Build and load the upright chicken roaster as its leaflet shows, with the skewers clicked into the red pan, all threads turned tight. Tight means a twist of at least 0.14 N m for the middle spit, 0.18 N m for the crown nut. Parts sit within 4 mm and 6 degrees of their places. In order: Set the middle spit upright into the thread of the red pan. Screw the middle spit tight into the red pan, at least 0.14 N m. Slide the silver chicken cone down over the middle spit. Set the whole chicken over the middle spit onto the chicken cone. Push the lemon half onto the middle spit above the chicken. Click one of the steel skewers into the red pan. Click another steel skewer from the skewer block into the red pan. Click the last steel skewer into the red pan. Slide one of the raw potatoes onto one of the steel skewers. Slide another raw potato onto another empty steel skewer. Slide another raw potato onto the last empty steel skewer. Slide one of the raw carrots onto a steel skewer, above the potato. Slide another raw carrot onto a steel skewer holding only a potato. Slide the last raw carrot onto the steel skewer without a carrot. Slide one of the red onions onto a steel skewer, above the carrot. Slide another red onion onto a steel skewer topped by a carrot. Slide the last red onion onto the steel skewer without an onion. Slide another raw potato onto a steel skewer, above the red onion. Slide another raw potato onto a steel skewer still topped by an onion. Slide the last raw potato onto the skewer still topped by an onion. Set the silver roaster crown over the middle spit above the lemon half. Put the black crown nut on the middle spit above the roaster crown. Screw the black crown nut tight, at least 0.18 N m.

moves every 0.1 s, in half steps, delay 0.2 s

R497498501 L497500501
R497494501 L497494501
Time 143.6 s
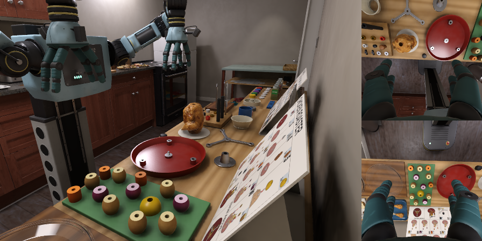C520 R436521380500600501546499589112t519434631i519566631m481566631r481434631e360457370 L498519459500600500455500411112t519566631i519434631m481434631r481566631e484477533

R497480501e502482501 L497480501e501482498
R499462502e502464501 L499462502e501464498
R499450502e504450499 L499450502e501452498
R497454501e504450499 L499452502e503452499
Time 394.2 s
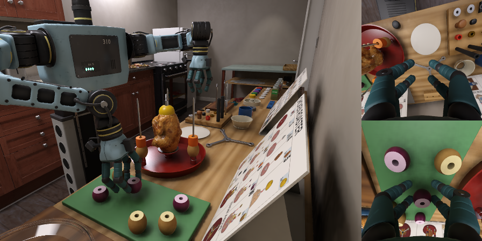C520 R464583370520598494530499595036t518474631i519526631m481526632r481475632e384508347 L520544466500600500566500575027t518521631i519478631m481479631r481521631e511497542

R563386550500422500500
R570386553500416500500e568456511 Le501500496
R574386556500412500500
R573384558498410499500
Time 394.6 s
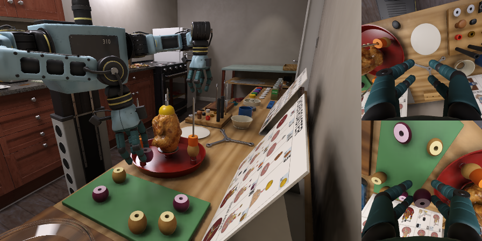C520 R474563377520598503489500599036t518474631i519526631m481526632r481475632e392501347 L520544466500600500566500575027t518521631i519478631m481479631r481521631e511497542

R575384558498410499500
R575386558501410498500
R579390560501408498500
R585402566501406498500e609464570
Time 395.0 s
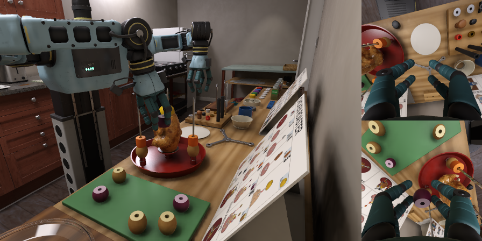C520 R487544387516598512440500580036t518474631i519526631m481526632r481475632e407494352 L520544466500600500566500575027t518521631i519478631m481479631r481521631e511497542

R590418570500406500500e615466590
R582448567501420498500
R569474556501438498500
R546494538499462497500
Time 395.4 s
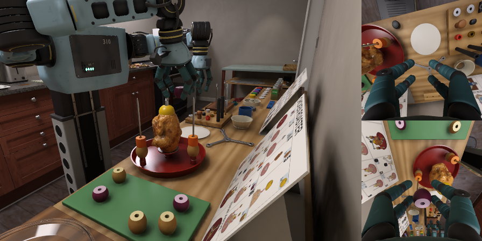C520 R502529399507598520407499537036t518474631i519526631m481526632r481475632e426488366 L521544466500600500566500575027t518521631i519478631m481479631r481521631e511497542

R525500519499478497500
hold
R500500500
hold
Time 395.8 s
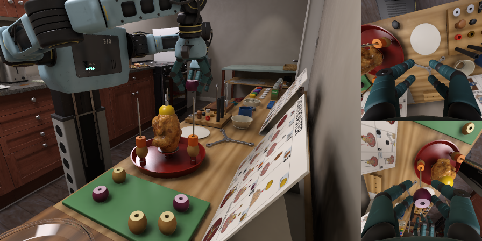C520 R509528404503598521402499519036t518474631i519526631m481526632r481475632e433488374 L521544466500600500566500575027t518521631i519478631m481479631r481521631e511497542

hold
hold
hold
hold
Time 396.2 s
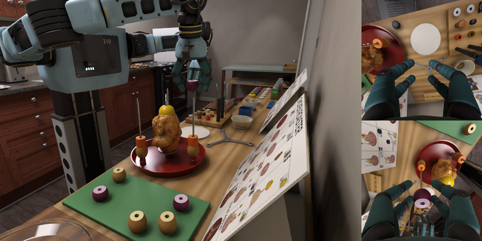C520 R509528404504598520402500519036t518474631i519526631m481526632r481475632e433488374 L521544466500600500566500575027t518521631i519478631m481479631r481521631e511497542

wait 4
R496498499
hold
hold
R497516497
R498534495
R498544495
R499542497
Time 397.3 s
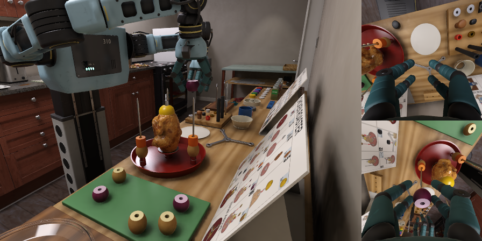C520 R509529403504598520402500519036t518474631i519526631m481526632r481475632e433490373 L521544466500600500566500575027t518521631i519478631m481479631r481521631e511497542

R498538499
R498540499503500499500
R496552499511500498500e490532486
R494568498523500495500e485544478
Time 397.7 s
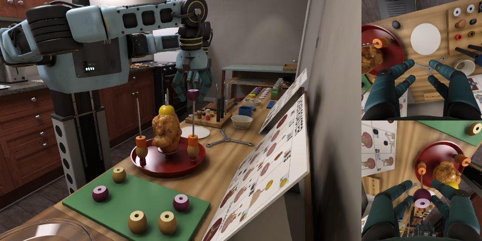C520 R509537403504598520402500519036t518474631i519526631m481526632r481475632e433494372 L521544466500600500566500575027t518521631i519478631m481479631r481521631e511497542

R495582496530500494500 Le501498496
R495590496532500492500
R497596497523500495500
R496600499
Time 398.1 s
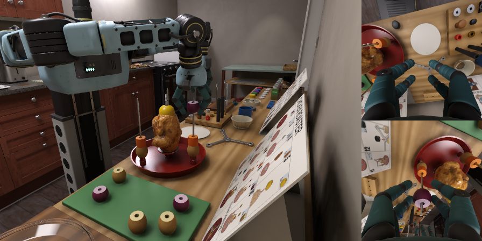C520 R509549403506594533402500519036t518474631i519526631m481526632r481475632e430502368 L521544466500600500566500575027t518521631i519478631m481479631r481521631e511497542

R496584501
R496562501
R496534501
hold
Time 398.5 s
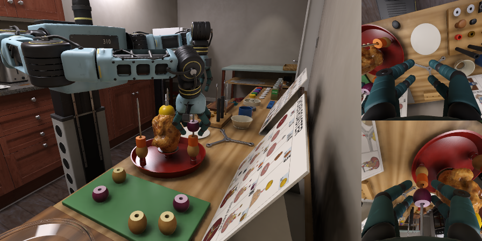C520 R509565403507591540402500519036t518474631i519526631m481526632r481475632e429510368 L521544466500600500566500575027t518521631i519478631m481479631r481521631e511496542

hold
hold
Rm500497499r500503499
R496500499m500499500r500501500
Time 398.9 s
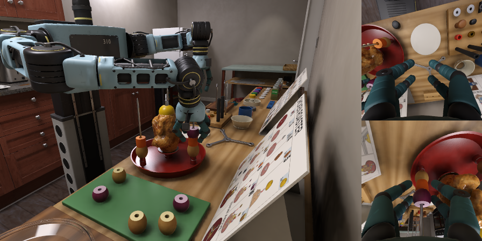C520 R509568403508591540402500519036t518474631i519526631m481526632r481475632e429511368 L521544466500600500566500575027t518521631i519478631m481479631r481521631e511496542

Rt500499500i500501500m500501500r500499500
R494498494t500496500i500504500m500504500r500497500
R485492469t500494500i500506500m500506500r500495500
R468488440498502499500t500493500i500507500m500509499r500491499
R439492421496502501500m500506499r500494499
R409502417493504502500m500503499e418492433
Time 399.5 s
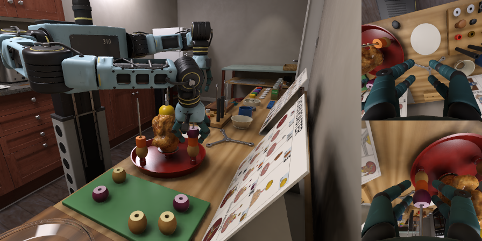C520 R508567400508592540402500519044t518470631i519530631m481530632r481471632e427511366 L521544466500600500566500575027t518521631i519478631m481479631r481521631e511496542

R384512421491506501500m500500499
R370516424489506502500
R363520426488506504500
R360522427488506504500
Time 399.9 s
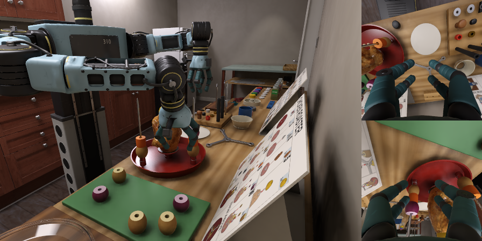C520 R493568386509593535403501522051t518466631i519533631m481534631r481466631e409510354 L521544466500600500566500575027t518521631i519478631m481479631r481521631e511496542

R358522426488506504500e370492466
R360522427488506504500e372486478
R362522428489506507500
R371524433489506507500
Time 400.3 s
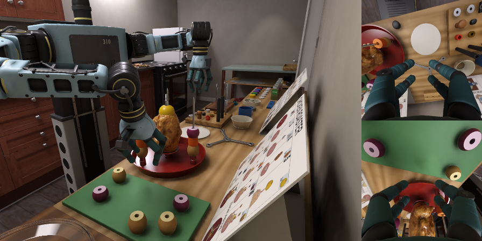C520 R470572373509596528404502526051t518466631i519533631m481534631r481466631e386509347 L520544466500600500566500575027t518521631i519478631m481479631r481521631e511496542

R394528445492504506500
R421530459492502504500
R451524476
R473516486
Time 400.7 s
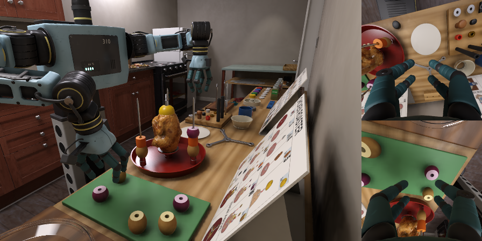C520 R449576362508597522404501529051t518466631i519533631m481534631r481466631e368508347 L520544466500600500566500575027t518521631i519478631m481479631r481521631e511496542

R487508495499502502500
hold
hold
R499498502
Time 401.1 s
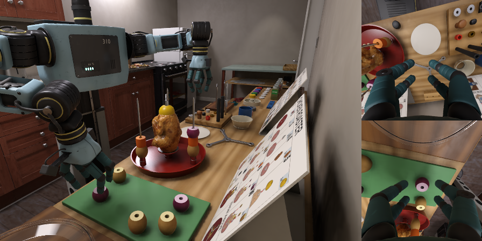C520 R444579359507598520405501530051t518466631i519533631m481534631r481466631e366508348 L520544466500600500566500575027t518521631i519478631m481479631r481521631e511496542

hold
R499498502
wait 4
R499500502
hold
hold
R499526502500498500500
R497554501
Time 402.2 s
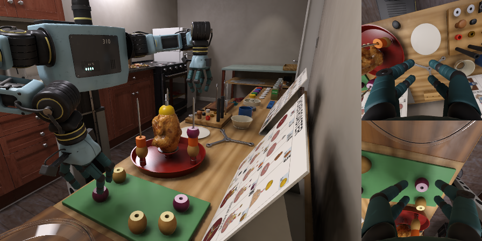C520 R445579360507598520405500530051t518466631i519533631m481534631r481466631e366508348 L520544466500600500566500575027t518521631i519478631m481479631r481521631e511496542

R497568501497498501500
R496562499
R497540501
hold
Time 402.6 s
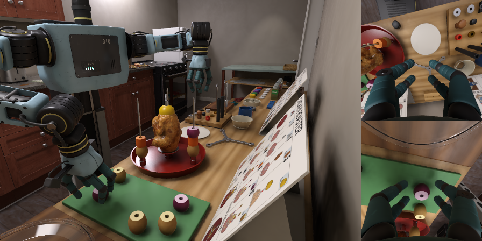C520 R444589360506598520404500529051t518466631i519533631m481534631r481466631e368511348 L520544466500600500566500575027t518521631i519478631m481479631r481521631e511496542

hold
hold
hold
Rt500508500i500494500m500496501r500504501
hold
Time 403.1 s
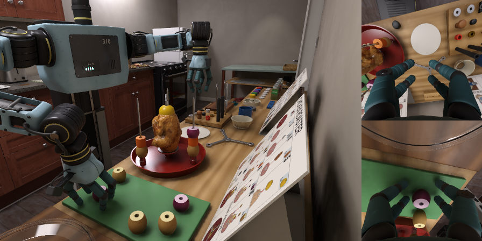C520 R444591360506598519404500529051t518466631i519533631m481534631r481466631e368512348 L520544466500600500566500575027t518521631i519478631m481479631r481521631e511496542

Rm500496500r500504500
Ri500495500m500495500r500505500
Ri500497500m500495500r500505500
Rm500495500r500505500
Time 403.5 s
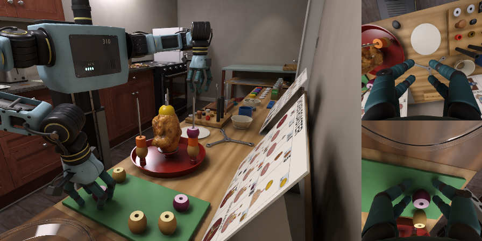C520 R444591360506598519404500529038t518474631i519528631m481529631r481470631e368512348 L520544466500600500566500575027t518521631i519478631m481479631r481521631e511496542

Rm500495500r500505500
Rm500495500r500505500
Rm500495500r500505500
Rm500495499r500505499
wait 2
R501466504
R503430510
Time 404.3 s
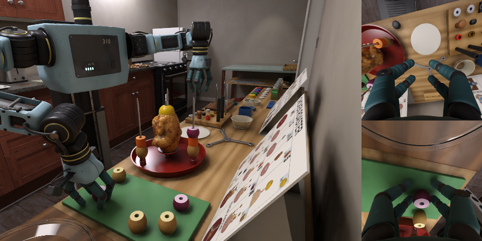C520 R444591360506598519404500529036t518474631i519526631m481525632r481475632e368512348 L520544466500600500566500575027t518521631i519478631m481479631r481521631e511496542

R510396525e495466496
R519382543
R528374563502500501500
R535372574
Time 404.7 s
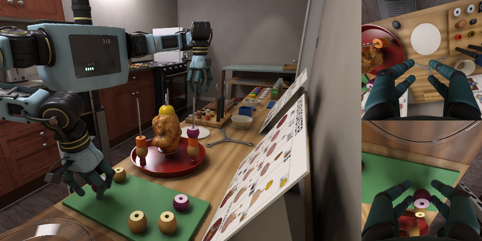C520 R445579362506598519404501529036t518474631i519526631m481525632r481475632e367507348 L520544466500600500566500575027t518521631i519478631m481479631r481521631e511496542

R537370581
R536368583
R538368586e569458497
R537368587503500499500e578452502
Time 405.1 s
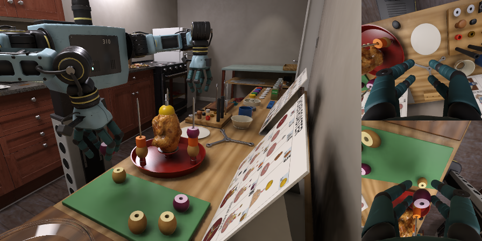C520 R451557374506598519404500530036t518474631i519526631m481525632r481475632e374502346 L520544466500600500566500575027t518521631i519478631m481479631r481521631e511496542

R541376593e587450507
R543390600e595452515
R544424596e594456521
R539458588502500501500
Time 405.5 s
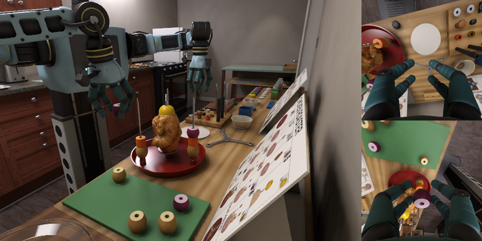C520 R458536389506598519404500530036t518474631i519526631m481525632r481475632e388494347 L520544466500600500566500575027t518521631i519478631m481479631r481521631e511496542

R527484561
R513494536
R504498514
R498498506
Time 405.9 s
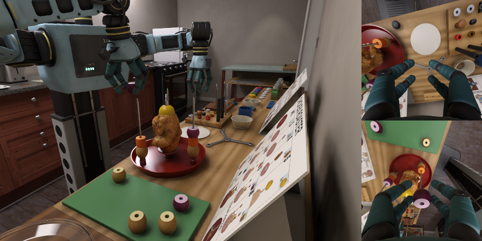C520 R465528402506598520404500530036t518474631i519526631m481525632r481475632e399490350 L521544466500600500566500575027t518521631i519478631m481479631r481521631e511496542

hold
hold
hold
hold
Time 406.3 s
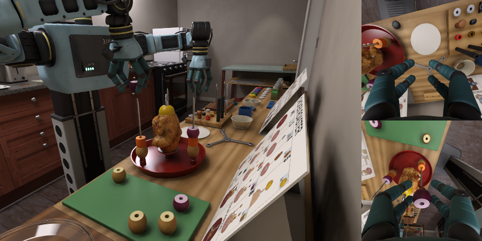C520 R465528403506598520404500530036t518474631i519526631m481525632r481475632e400490350 L520544466500600500566500575027t518521631i519478631m481479631r481521631e511496542

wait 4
R496500499
hold
hold
hold
R497516497
R498534493
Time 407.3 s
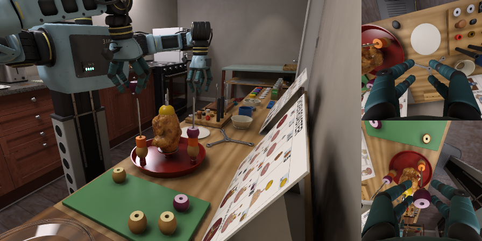C520 R465528403506598520404500530036t518474631i519526631m481525632r481475632e399490350 L520544466500600500566500575027t518521631i519478631m481479631r481521631e511496542

R498544493
R498542495
R496538499
R497540501501500498500
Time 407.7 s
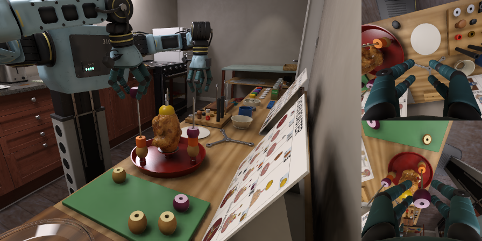C520 R465534402506598520404500530036t518474631i519526631m481525632r481475632e399493349 L520544466500600500566500575027t518521631i519478631m481479631r481521631e511496542

R497552501510500495500
R496568499520500492500
R495582496529500491500e452552487
R495590496531500490500e454554492
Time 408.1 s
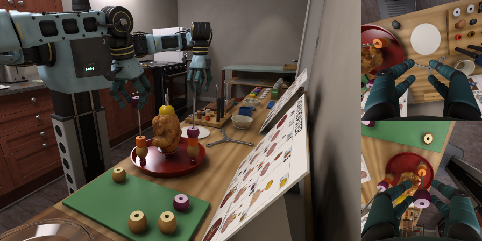C520 R465543402508596525404500530036t518474631i519526631m481525632r481475632e396498348 L521544466500600500566500575027t518521631i519478631m481479631r481521631e511496542

R496596499524500494500e467552497
R498600499e483546500
R498586499e495536502
R498564499e499524502
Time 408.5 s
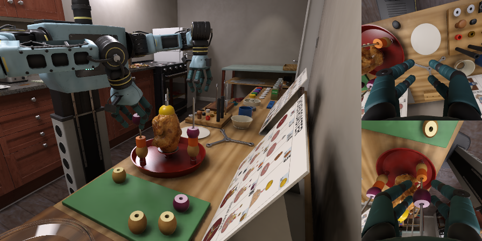C520 R465559402511591539404499529036t518474631i519526631m481525632r481475632e390507347 L520544466500600500566500575027t518521631i519478631m481479631r481521631e511496542

R498534499
R496514501
hold
hold
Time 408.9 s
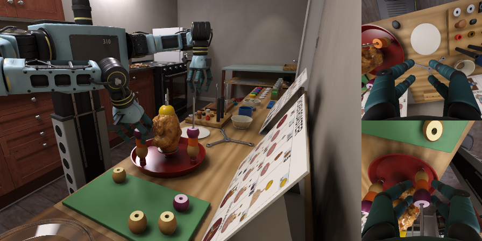C520 R465568402512591539404500529036t518474631i519526631m481525632r481475632e390510348 L521544466500600500566500575027t518521631i519478631m481479631r481521631e511496542

hold
R498500499m500497499r500504499
Rm500499500r500501500
Rt500499500i500501500m500501500r500499500
R498500495500502500500t500496500i500504500m500503500r500497500
R495494466498508499500t500494500i500506500m500505500r500495500
R497490435498518499500t500494500i500507500m500508500r500492500
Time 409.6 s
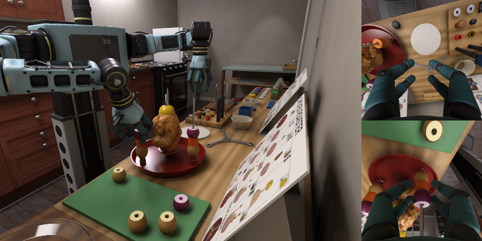C520 R465568402512591539404500530037t518474631i519526631m481526632r481473632e389510348 L520544466500600500566500575027t518521631i519478631m481479631r481521631e511496542

R514494412495544502500m500506499r500494499
R537504401492568504500
R559516400489590507500t500499500e513490500
R573522401487600508500
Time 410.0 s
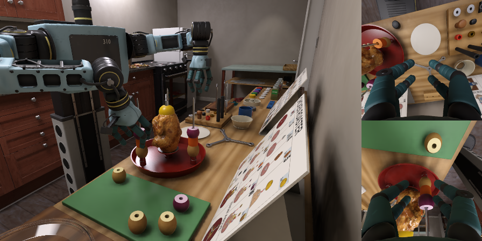C520 R466567391517592535410500544050t518467631i519533631m481533631r481467631e385509347 L520544466500600500566500575027t518521631i519478631m481479631r481521631e511496542

R579524403488604511500r500501500
R580524405489606513500
R580524407493604514500
R575526414493600513500
